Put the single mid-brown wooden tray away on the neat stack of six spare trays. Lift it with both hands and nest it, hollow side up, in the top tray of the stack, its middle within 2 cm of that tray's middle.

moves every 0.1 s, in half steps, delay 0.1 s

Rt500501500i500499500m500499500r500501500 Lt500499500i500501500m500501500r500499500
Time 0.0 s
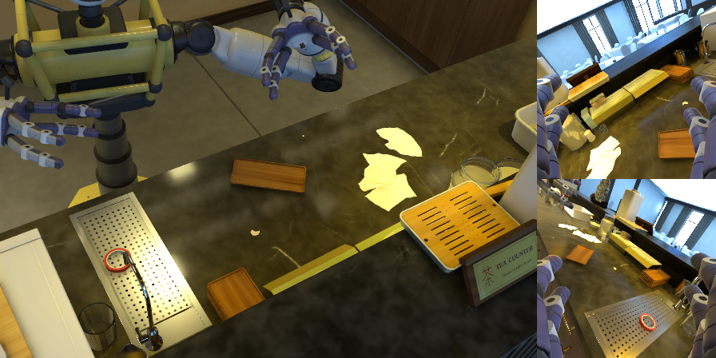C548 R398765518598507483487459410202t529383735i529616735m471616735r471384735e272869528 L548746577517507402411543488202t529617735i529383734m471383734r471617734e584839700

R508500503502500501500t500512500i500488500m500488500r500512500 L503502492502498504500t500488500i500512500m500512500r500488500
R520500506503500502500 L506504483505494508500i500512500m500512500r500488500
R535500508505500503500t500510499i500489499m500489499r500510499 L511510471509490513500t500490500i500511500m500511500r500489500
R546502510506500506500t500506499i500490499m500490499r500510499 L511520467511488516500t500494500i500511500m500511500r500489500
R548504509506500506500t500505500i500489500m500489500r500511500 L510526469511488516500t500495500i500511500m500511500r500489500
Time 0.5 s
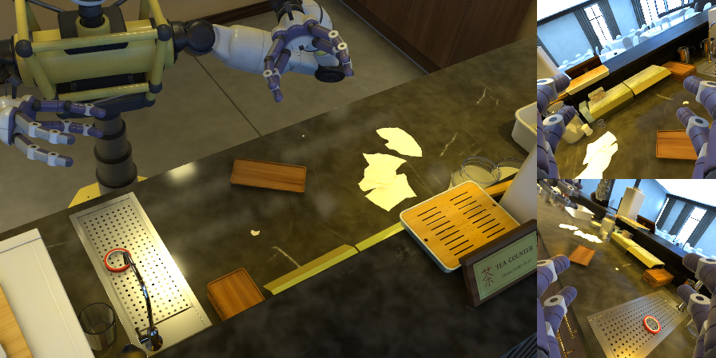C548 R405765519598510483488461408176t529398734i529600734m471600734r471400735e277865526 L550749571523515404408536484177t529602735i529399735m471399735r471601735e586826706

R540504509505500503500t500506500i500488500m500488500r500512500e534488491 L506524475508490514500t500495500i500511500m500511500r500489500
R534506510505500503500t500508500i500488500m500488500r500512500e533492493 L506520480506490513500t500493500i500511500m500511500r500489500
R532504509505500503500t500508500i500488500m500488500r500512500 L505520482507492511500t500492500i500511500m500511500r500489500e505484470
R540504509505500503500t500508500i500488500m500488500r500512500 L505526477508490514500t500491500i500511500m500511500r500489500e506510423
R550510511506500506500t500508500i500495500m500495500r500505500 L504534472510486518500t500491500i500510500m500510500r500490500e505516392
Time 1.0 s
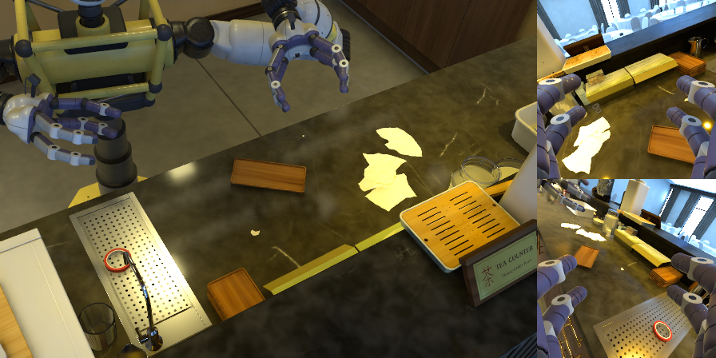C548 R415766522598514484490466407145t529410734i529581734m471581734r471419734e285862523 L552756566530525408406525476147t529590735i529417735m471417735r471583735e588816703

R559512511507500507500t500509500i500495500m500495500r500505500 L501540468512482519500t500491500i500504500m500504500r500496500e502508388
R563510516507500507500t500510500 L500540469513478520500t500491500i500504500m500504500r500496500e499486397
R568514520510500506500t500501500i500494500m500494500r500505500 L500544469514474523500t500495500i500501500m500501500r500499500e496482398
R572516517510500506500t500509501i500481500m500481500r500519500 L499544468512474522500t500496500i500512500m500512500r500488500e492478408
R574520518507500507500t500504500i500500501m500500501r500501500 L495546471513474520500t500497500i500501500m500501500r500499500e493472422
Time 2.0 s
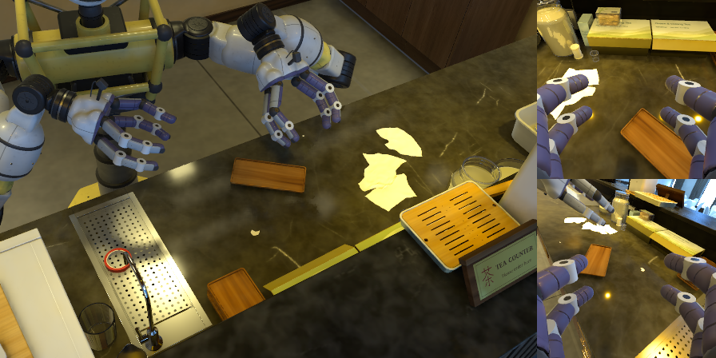C548 R453777530594530487493481402125t529425735i529575735m471575735r471425735e316852521 L552780552552557436423499437125t529575735i529425735m471425735r471575735e584804661

R564520519507502504500e547490508 L491530485508478514500e494424498
R559520516507502504500e554498513 L491528487508480514500e493424503
R565524517506502506500e555496514 L494530487508478514500e490422501
R569524518506502506500e552492512 L491530485508478514500e488422497
R573526523508502505500e554492515 L488530485506476516500e482422491
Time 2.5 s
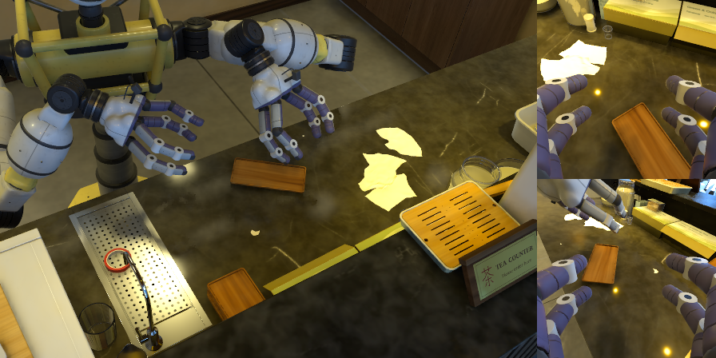C548 R471783534592536488492487401126t529424735i529576735m471576735r471425735e329849523 L550789549559567454441497419125t529575735i529424735m471424735r471576735e581783658

R578530523510502506500e556492519 L489532484506472516500e476422485
R581534525507502507500e560494521 L489532484506470513500e471422479
R582536528507502507500e560496524 L486530484507470511500e468428472
R581538530508504505500e557498526 L488530485507470511500e466434471
R578540530508504505500e554498527 L490526486505470510500e464438470
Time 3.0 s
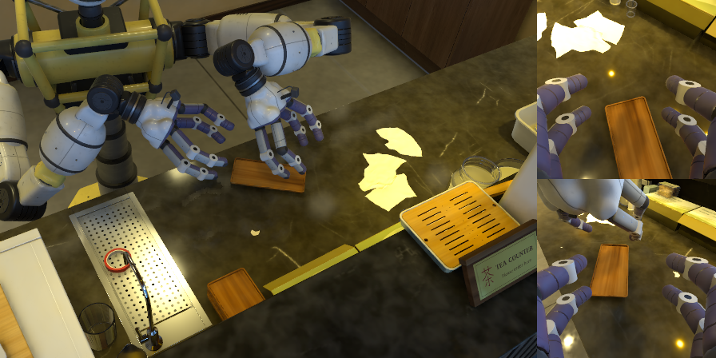C548 R493792541589544490491495400126t529424735i529576735m471576735r471425735e345846529 L547798546562575477468497405125t529575735i529424735m471424735r471576735e572763650

R570542532507502504500e548502528 L488522490505472508500e466448471
R557538526505502503500e539506525 L489518491505478508500e471460475
R542534524503502502500e528508520 L493516493504484505500e477470481
R528526520503502502500e519508515 L496510495501488503500e484480488
R512514510e509506508 L497504498499494502500e493490496
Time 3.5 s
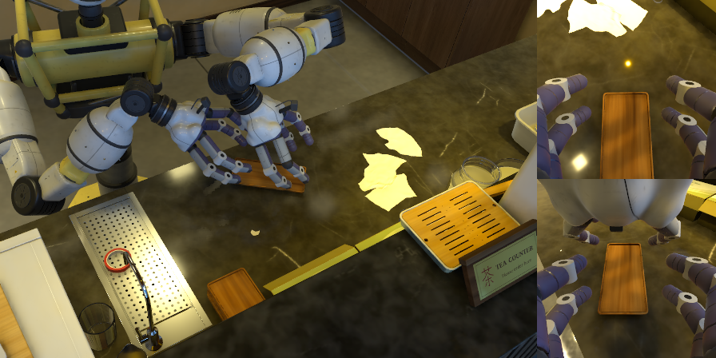C548 R507802548587549491490500401126t529424735i529576735m471576735r471425735e355847535 L545803544562578494489500401125t529575735i529424735m471424735r471576735e564752643

hold
hold
hold
R499516502 L499518502500502500500i500501500m500501500r500499500e499492509
R497532505t500507500i500491500m500491500r500510500 L498534503t500493500i500509500m500509500r500491500e496482514
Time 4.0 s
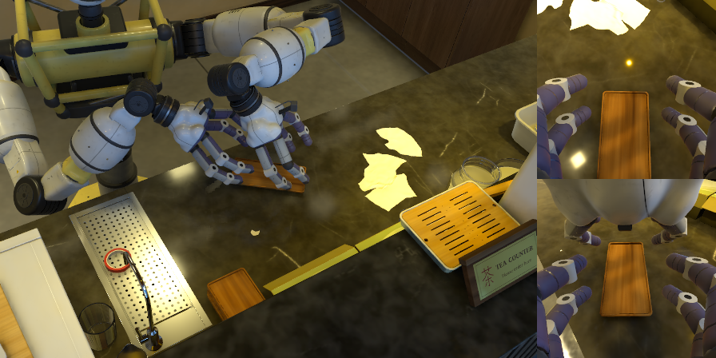C548 R507803548587549491490500401126t529424735i529576735m471576735r471425735e355848535 L545804544561579494490500401125t529575735i529424735m471424735r471576735e564751644

R497542505t500503500i500496500m500496500r500503500 L499540502t500497500i500503500m500503500r500497500e495478516
R499540502t500509500i500488500m500488500r500512500 L499536502t500491499i500513499m500513499r500487499e493476515
R501534503t500499500i500502500m500502500r500498500 L498530503t500501500i500498500m500498500r500502500e495482511
R500526500 L499524502e496486510
R500518500 L501516498t500504500e496486510
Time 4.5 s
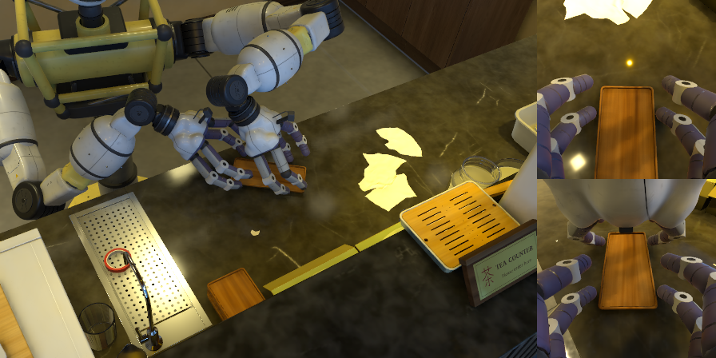C548 R507813549587548491489500401116t529429735i529570735m471570735r471430735e352855536 L545813545562578494489500401115t529571735i529430735m471430735r471570735e562746646

R498512499 L500512500e496488507
R500506500 Le498492506
hold
hold
R501502498500500500500t500506500i500494500m500494500r500506500
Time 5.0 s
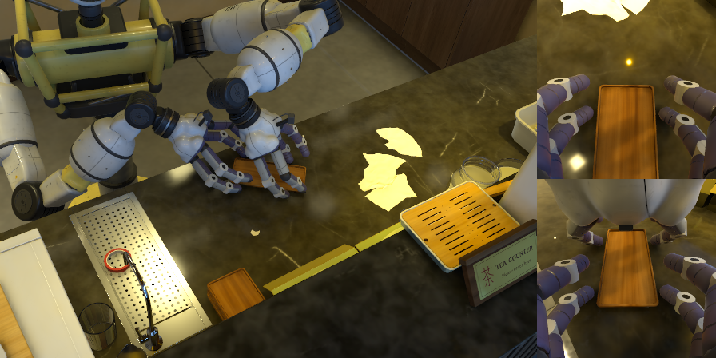C548 R507814549587548491490500401119t529428735i529572735m471572735r471428735e351856536 L545815545561579493489500401118t529572734i529428735m471428735r471572735e561744647

Rt500512500i500488500m500488500r500512500
R500502500t500512500i500488500
Rt500510500i500489500m500488500r500512500
Rt500503499i500494499m500492499r500507499
Rt500510498i500483497m500479497r500520497 Lm500499500
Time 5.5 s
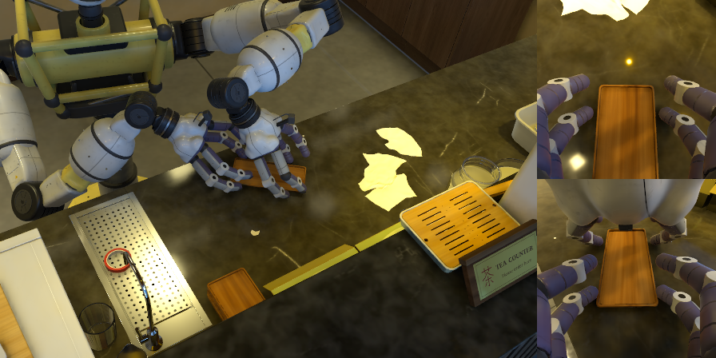C548 R507814549587548491489500401089t529443735i529557735m471564735r471437735e351856536 L545815545561579493489500401118t529572734i529428735m471428735r471572735e561744647

Rt500518495i500471493m500465493r500534493
Rt500518496i500473494m500463493r500537493 Lr500501500
Rt500492502i500513503m500492500r500507500 Lm500498499r500501499
Rm500491500r500508500 Le498494503
Rm500489500r500510500 Le494486506
